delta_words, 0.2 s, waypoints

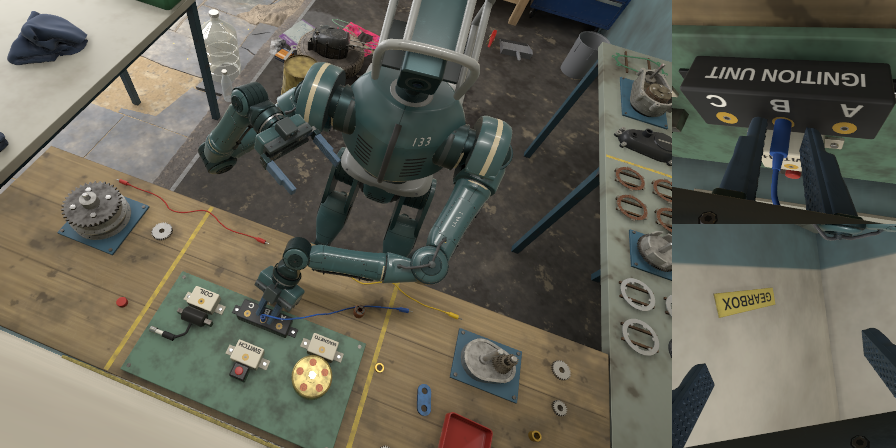R 15 611 476, 67 20 -72, 72 6 69, 110. L -83 972 292, -35 81 -46, 81 2 -59, 26. Base. Camera 1039, 9 86 51, 99 -10 0

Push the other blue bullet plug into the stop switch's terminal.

R right 0 L right 10 up 40 away 20 tipaway 0 B500500500
